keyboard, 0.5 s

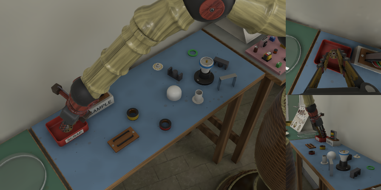R -290 883 613, -41 88 24, 50 0 87, 30. Camera 927, -2 77 64, 100 3 0

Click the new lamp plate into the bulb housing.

> d2 r50 w2 e8
